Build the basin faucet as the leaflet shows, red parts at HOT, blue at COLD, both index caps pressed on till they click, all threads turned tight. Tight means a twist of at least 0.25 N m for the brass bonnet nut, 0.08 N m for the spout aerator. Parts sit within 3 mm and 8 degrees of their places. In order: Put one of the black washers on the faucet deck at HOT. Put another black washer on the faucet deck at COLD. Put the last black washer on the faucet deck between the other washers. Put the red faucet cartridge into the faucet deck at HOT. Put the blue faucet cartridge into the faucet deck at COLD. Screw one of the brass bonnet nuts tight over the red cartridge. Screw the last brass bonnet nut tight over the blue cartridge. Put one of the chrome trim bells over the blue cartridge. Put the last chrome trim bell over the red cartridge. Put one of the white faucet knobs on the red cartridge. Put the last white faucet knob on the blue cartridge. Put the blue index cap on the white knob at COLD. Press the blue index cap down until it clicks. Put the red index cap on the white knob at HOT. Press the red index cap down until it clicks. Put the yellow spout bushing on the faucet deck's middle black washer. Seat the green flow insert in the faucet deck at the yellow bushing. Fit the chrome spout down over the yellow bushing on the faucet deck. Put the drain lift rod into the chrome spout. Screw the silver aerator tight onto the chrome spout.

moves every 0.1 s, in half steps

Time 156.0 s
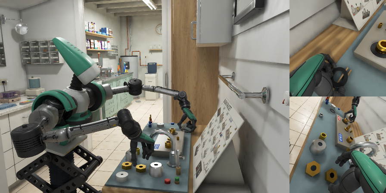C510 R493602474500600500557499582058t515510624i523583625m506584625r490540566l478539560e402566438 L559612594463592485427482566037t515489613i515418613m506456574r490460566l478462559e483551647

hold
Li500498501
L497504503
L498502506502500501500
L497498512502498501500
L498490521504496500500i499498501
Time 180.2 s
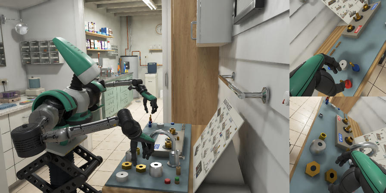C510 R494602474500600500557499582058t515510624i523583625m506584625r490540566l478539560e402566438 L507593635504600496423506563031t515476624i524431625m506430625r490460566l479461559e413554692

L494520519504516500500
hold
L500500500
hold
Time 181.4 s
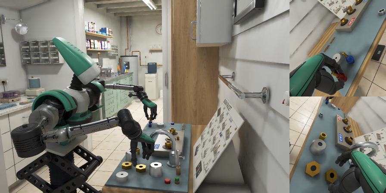C510 R494602474500600500557499582058t515510624i523583625m506584625r490540566l478539560e402566438 L507605637504600497426505567016t516470624i524440626m506438625r490460566l479461559e413554692

L500502500t499496500i500505500m500504500
Li500506500m500505500
Lt500496500i500506500m500505500
Lt500501500i500506500m501500500
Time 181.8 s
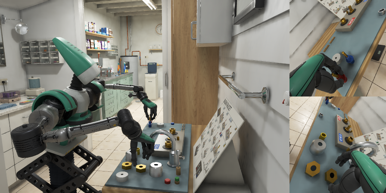C510 R494602474500600500557499582058t515510624i523583625m506584625r490540566l478539560e402566438 L507605636504600497426505567008t515467625i524446626m506442626r490460566l479461559e413554692

Lt501496499i499501499m500501499
L499500502t501491497i499502498m500503498r500500498l500499498
L500496500r500500497l501500497
L502472494500498500500i499503499m500504499l501500497
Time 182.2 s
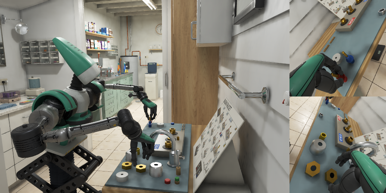C510 R494602474500600500557500582058t515510624i523583625m506584625r490540566l478539560e402566438 L507604637504600497426505567007t515466624i524446625m506442625r490460564l479461557e413554692

L507446481i499504499r500500497l501499498
L517434457500496500500m500505498r500500497l501500498
L527436433498494499500l500500498
L533446416498494499500r500500497l500500498
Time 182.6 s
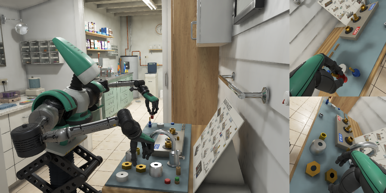C510 R493602474500600500557500582058t515510624i523583625m506584625r490540566l478539560e402566438 L511592627504600496423506564007t515466624i524446626m507442625r490460561l479461555e420554692

L536456409500494500500
L536466405499494502500r500499497l500499498
L537472401500494500500
L537478401500494500500
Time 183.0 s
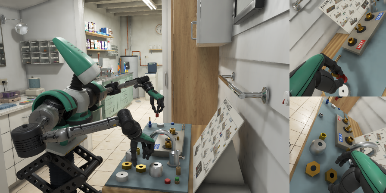C510 R494602474500600500557500582058t515510624i523583625m506584625r490540566l478539560e402566438 L518585608504600497421505561007t515466624i524446626m507442625r490459558l478460552e441558688

L540482400500494500500r500499499l500499499e606514450
L540488400498494499500e599504440
L540490400499494497500e590504437
L537496401499494497500t500491498i499504498m499505498r500499499
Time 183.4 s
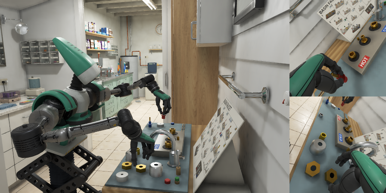C510 R494602474500600500557500582058t515510624i523583625m506584625r490540566l478539560e402566438 L526582587504600497418505558007t515466624i524446626m507442625r490458557l478459552e462560676

L537498401500494500500t500490497i499505498m499506497
L537506401500494500500r500499499
L536514405500494500500
L530524426501494498500
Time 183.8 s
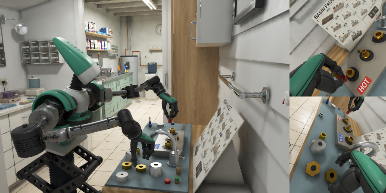C510 R494602474500600500557500582058t515510624i523583625m506584625r490540566l478539560e402566438 L534584567504600498416504554006t515465624i524447625m506442625r490457556l478459551e477562659

L520528450499496497500
L509520478
L502508494
hold
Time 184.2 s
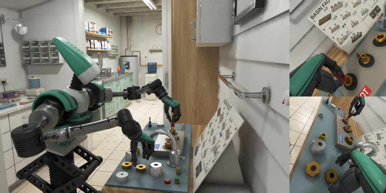C510 R494602474500600500557500582058t515510624i523583625m506584625r490540566l478539560e402566438 L536588563505600497415506553006t515465624i524447625m506442625r490457556l478459551e480563654

hold
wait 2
L497506497505500498500
L496512494509498495500
L496514494e505494493
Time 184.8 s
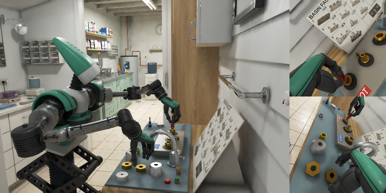C510 R494602474500600500557500582058t515510624i523583625m506584625r490540566l478539560e402566438 L535589562506600500415505553006t515465624i524447625m506442625r490457556l478459551e481563653

L497510497503500499500
L499510502
L499508502
L499506502
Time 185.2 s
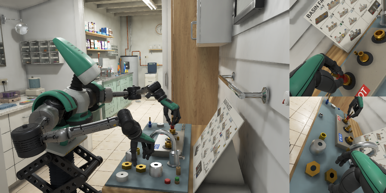C510 R494602474500600500557499582058t515510624i523583625m506584625r490540566l478539560e402567438 L535591562507600501415505553006t515465624i524447625m506442625r490457556l478459551e481563653

L500504500
hold
hold
L500510500
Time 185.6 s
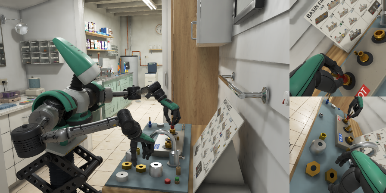C510 R493602474500600500557499582058t515510624i523583625m506584625r490540566l478539560e402567438 L535591562507600501415505553006t515465624i524447625m506442625r490457556l478459551e481563653

L500522500
L500530500
L500532500
L499532502
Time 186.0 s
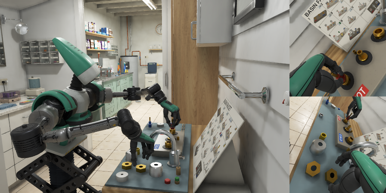C510 R493602474500600500557499582058t515510624i523583625m506584625r490540566l478539560e402567438 L535594562507600501415506553005t515465624i524447625m506443624r490457556l478459551e481565653

L501532503
L501528503
L499528502
L499530502
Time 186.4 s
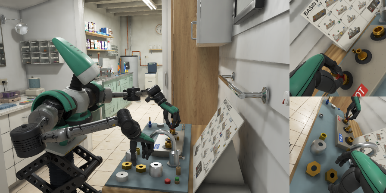C510 R493602474500600500557499582058t515510624i523583625m506584625r490540566l478539560e402567438 L535596562508600500415507553005t515465624i524447625m506442624r490457556l478459551e480566654

L499534502
hold
L499536502
hold
Lt501492498i499503499m500504499
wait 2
L501522503t501496499i500502499m500502499
L502510501t501500500i501500500m500501500
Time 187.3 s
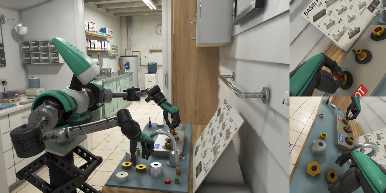C510 R493602474500600500557499582058t515510624i523583625m506584625r490540566l478539560e402567438 L535596562508600500415506553006t515466624i524447625m506442625r490457556l478459551e480566654

L502506501t500501500i500499500m500499500
L500504500t500501500i500498500m500498500
L497500501t500502500i500496501m500497500
L499494502t500503500i500496501m500497500
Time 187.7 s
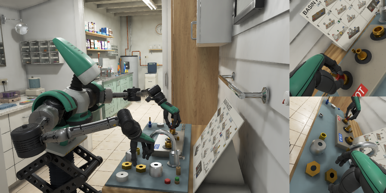C510 R493602474500600500557499582058t515510624i523583625m506584625r490540566l478539560e402567438 L535596562507600501415505553011t515468624i524445625m506439625r490457556l478459551e481566653

L502468501t500509500i501484500m500492500r500501502l500501502
L501440503i500482500m500491500r500502506l501503503
L489422522500508500500i500488500l501502505
L475428546499518502500r500501503
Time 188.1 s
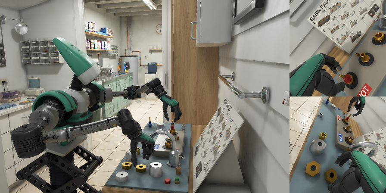C510 R494602474500600501557499582058t515510624i523583625m506584625r490540566l478539560e402567438 L534584565507600501417505556032t515476624i524429625m506430625r490459562l479461555e481562654

L462450573499524502500r500500502l500500503e458482567
L455474592499524504500i500501500r500500502
L449492602499524504500l500500502
L449502602499522504500r500500502
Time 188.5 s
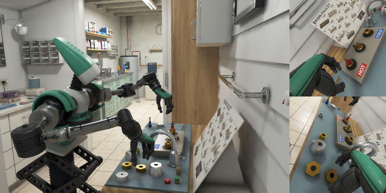C510 R494602474500600501557499582058t515510624i523583625m506584625r490540566l478539560e402567438 L525579583505600499427505569032t515477624i524430625m506430625r490459564l478461558e470560669

L449508602499522502500r500500502l500500502
L449512602500522504500
L447518600500524504500r500500501
L448524598499524504500
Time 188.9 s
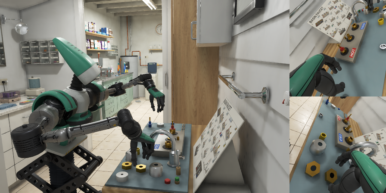C510 R494602474500600501557499582058t515510624i523583625m506584625r490540566l478539560e402567438 L515582603503600498439504579032t515477624i524430625m506430625r490459565l478461560e450560684

L451536597499522504500
L453544591500522504500
L464550568501520503500
L479548541499516502500
